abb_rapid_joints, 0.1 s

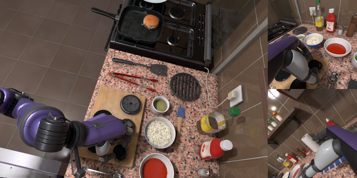R joints 7 15 -16 128 23 -45 78, 724 -84 232, 37 91 -19, 93 -37 4, 168, tips 26 -18 216, 37 182 218, 7 183 219, -22 184 213, -49 181 180. L joints 13 13 -12 130 -12 -103 71, 699 354 63, 35 -25 -90, -58 -81 0, 25, tips 29 -46 197, 29 -116 199, 11 -79 109, -18 -75 98, -39 -73 89. Torso joints 519. Camera 679 238 889, 2 46 -89, 97 20 13
T_ROB_R: MoveAbsJ [7.2,14.7,-16.1,128.2,23.5,-44.6,78.4], vmax, fine, tool0;
T_ROB_R: g_MoveTo 168.0;
T_ROB_R: Set_thumb [26.2,-18.5,216.2];
T_ROB_R: Set_index [36.9,182.3,218.3];
T_ROB_R: Set_middle [7.0,183.1,219.3];
T_ROB_R: Set_ring [-21.9,183.8,212.8];
T_ROB_R: Set_little [-49.1,180.7,180.0];
T_ROB_L: MoveAbsJ [13.1,12.6,-12.4,130.0,-12.2,-102.6,71.3], vmax, fine, tool0;
T_ROB_L: g_MoveTo 24.6;
T_ROB_L: Set_thumb [28.8,-46.3,196.9];
T_ROB_L: Set_index [29.3,-115.7,199.2];
T_ROB_L: Set_middle [11.2,-78.6,109.5];
T_ROB_L: Set_ring [-17.8,-74.8,98.0];
T_ROB_L: Set_little [-39.1,-73.5,89.0];
Set_torso [519.3];

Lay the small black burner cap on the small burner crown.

T_ROB_R: MoveAbsJ [7.2,14.8,-16.1,128.2,23.6,-44.5,78.4], vmax, fine, tool0;
T_ROB_R: Set_thumb [26.1,-18.5,216.2];
T_ROB_L: MoveAbsJ [13.5,12.7,-12.9,129.6,-12.1,-102.5,71.8], vmax, fine, tool0;
T_ROB_L: g_MoveTo 9.4;
T_ROB_L: Set_thumb [29.9,-59.3,193.0];
T_ROB_L: Set_index [31.5,-101.5,193.8];
T_ROB_L: Set_middle [11.2,-78.6,109.4];
T_ROB_L: Set_ring [-18.2,-75.3,97.5];
T_ROB_L: Set_little [-37.8,-72.7,89.2];
